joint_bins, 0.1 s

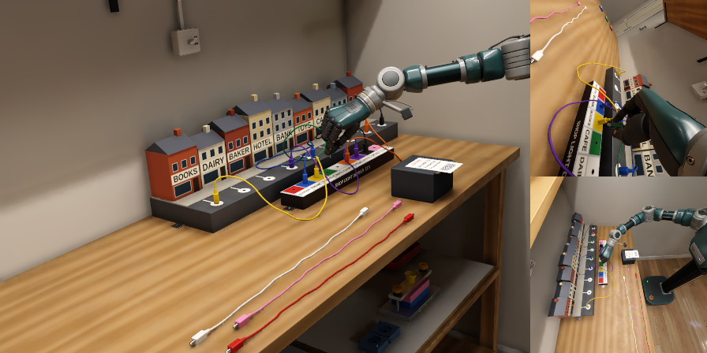R joints 69 41 -80 77 109 -31 -69, 684 -76 107, 47 16 -87, 19 94 27, 2, tips 10 33 125, 16 55 126, 7 44 68, -10 42 60, -22 41 55. Torso joints 693. Base. Camera -160 1148 550, 62 -71 -32, -77 -64 -8

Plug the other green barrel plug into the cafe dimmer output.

131 130 122 134 122 135 152 0 128 128 128 128 128 128 128 128 128 128 128 128 128 128 128 128 128 128 128
